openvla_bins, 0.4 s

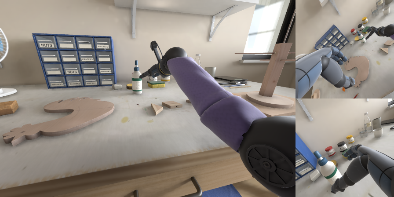R 3 -109 524, -73 28 62, 56 -27 78, 82, tips 17 -9 105, 26 89 107, 7 89 107. L -167 -211 126, 0 95 33, 22 32 -92, 52, tips 17 -6 106, 26 -74 107, 7 -74 107. Camera 167, 0 -95 -33

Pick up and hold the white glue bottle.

123 129 132 128 128 128 203 128 140 131 128 121 129 128 124 129 128 128 129 128 128 128 163 128 128 128 128 128 128 128 128 128
